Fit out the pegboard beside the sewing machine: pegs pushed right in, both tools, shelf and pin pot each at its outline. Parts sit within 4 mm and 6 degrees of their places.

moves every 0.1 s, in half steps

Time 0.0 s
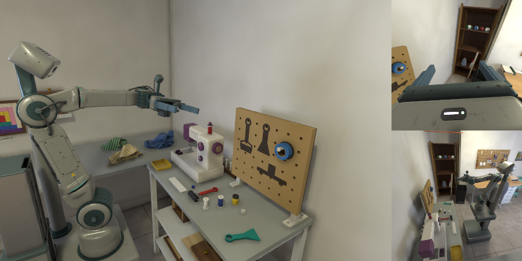C518 R490538433578506437440480423110e378536413

hold
R500496500
R500486500e500486500
R500474500e500472500
R501460498e500460500
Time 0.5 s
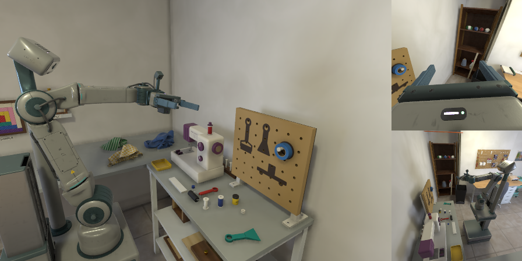C518 R490535433578506437440480423110e378533413

R501450498e500458500
R500446500e500456500
R500452500e500456500
R500458500e500456500
R500458500e500456500
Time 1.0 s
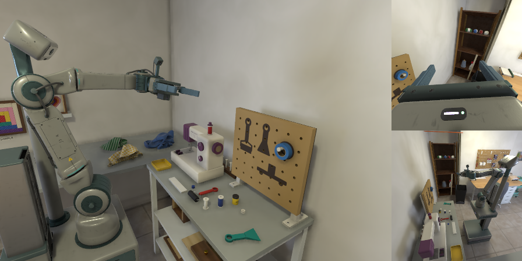C518 R490522432578506437440480423110e378522413

R500458500e500456500
R500454500e500456500
R500456500e500456500
R500456500e500456500
R500458500e500456500
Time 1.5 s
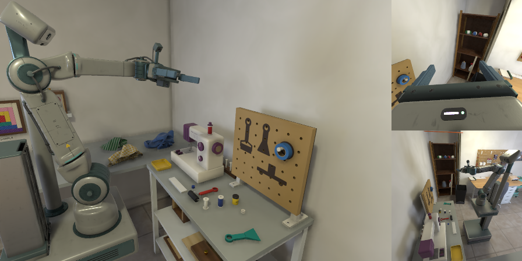C518 R490510433578506437440480423110e378510413

R500456500e500456500
R500458500e500456500
R500466500e500456500
R500478500e500466500
hold
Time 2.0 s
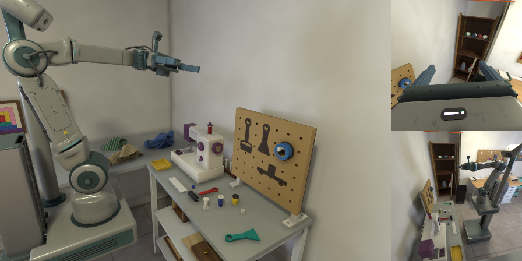C518 R490501433578506437440480423110e378499413

hold
hold
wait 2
B500500501
B499500505
B498500512
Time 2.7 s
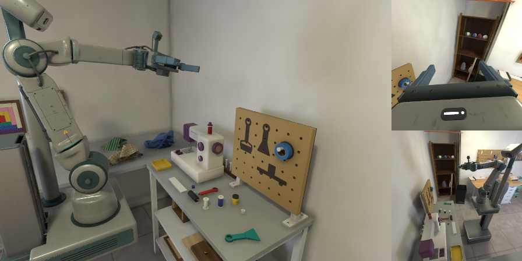C518 R490501433578506438440480423110e378499413

B497500521
B496500529
B495500536
R500500500 B494500542
B493500549
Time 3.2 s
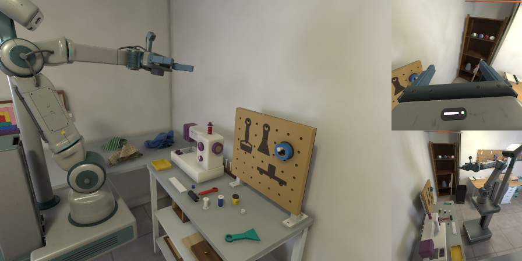C518 R485501441584506446448480417110e376499410

B492500555
B491499562
B491499567
R499500502 B490499572
B489499576
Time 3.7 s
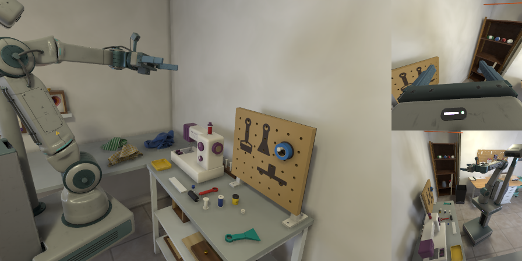C518 R473502458594506466468480407110e373499403

B488499580
B488499583
B488499586
B487499588
B487499589
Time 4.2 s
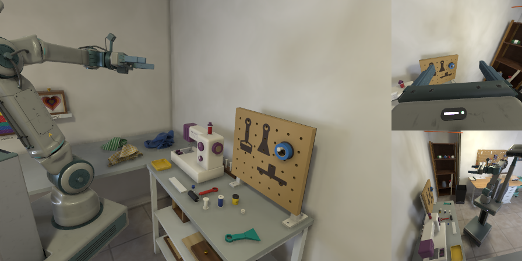C518 R450502475600506495497480402110e371499392

B487499589
B488499589
B488499588
B488499586
B487499584
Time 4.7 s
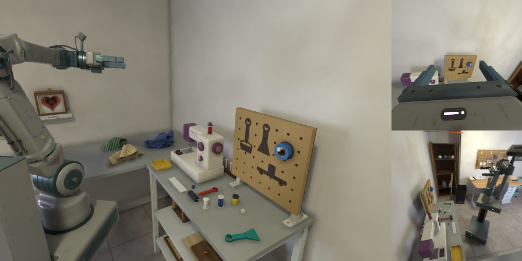C518 R422502485596506527527480406110e373499382

B488499581
B489499578
B490499573
B490499568
B491499562
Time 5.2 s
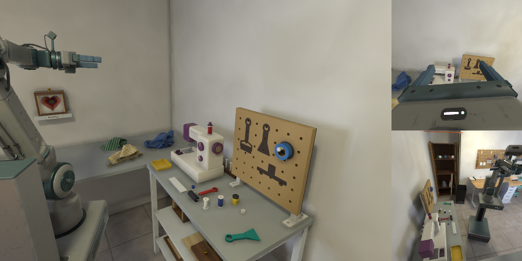C518 R399502486587506550550480416110e377499373

B492499557
R502500501 B493499550
B493499544
B494499536
B496499529
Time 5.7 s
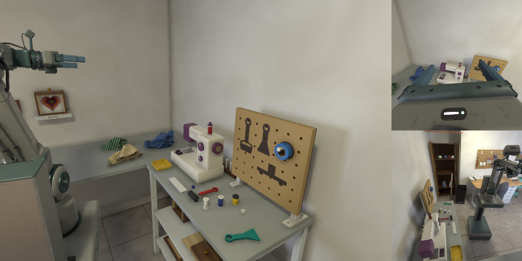C518 R380501482575506566566480427110e381499368

R502500501 B497499521
B498499515
hold
B505499502
R500500503 B517499500
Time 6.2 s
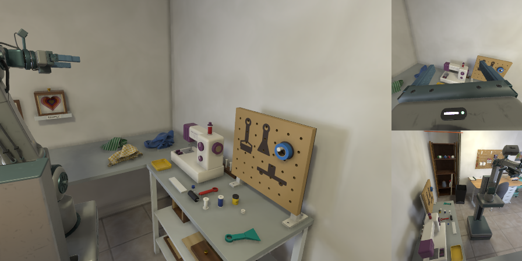C518 R377501481572506569569480430110e382499367

B531499501
B544500504
B553500506
B561500505
B565500503
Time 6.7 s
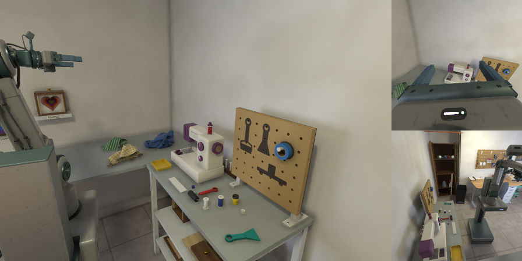C518 R370501499572506569569480430110e373499388

B566500504
B563501504
B557501504
B548501503
B537501501
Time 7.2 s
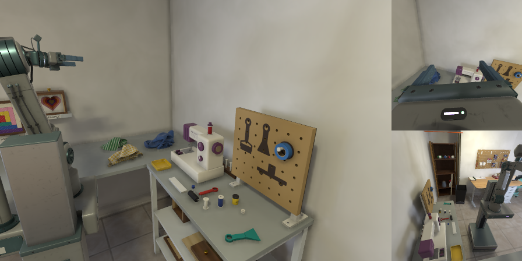C518 R355502532572506569569479430110e361499417

B524501500
B510501499
B503501495
B503501488
B507500479
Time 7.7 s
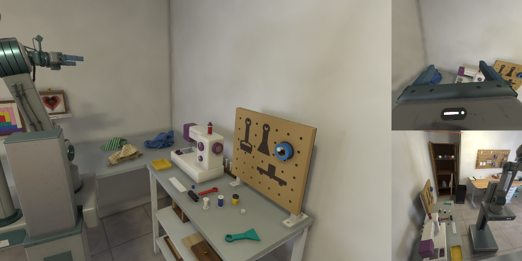C518 R354501537572506569569480430110e358499423

R501502506 B511500471
B514500464
B517500458
B519500451
B522499445
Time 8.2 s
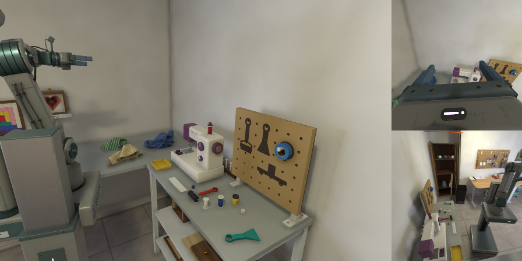C518 R362501543579506560560480423110e354499431

B524499439
B526499434
B528499429
B530498423
B532498418
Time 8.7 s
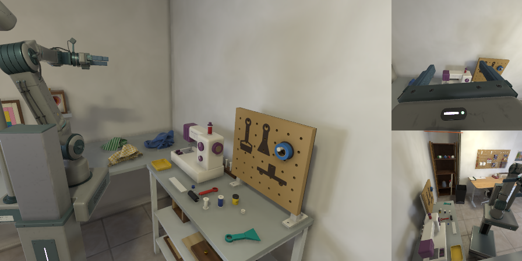C518 R384501555592506538539480410110e348499446

B533498415
R503500500 B535497414
B535497410
B536497410
B535497411
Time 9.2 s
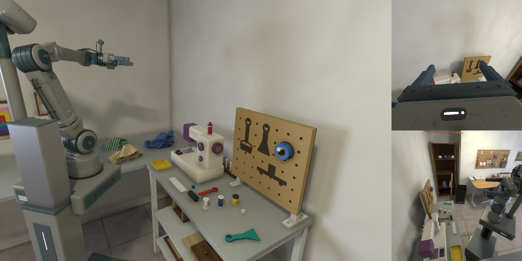C518 R411501560599506512513480403110e346499468

B536497411
B535497411
B535497413
B534497415
B533497419
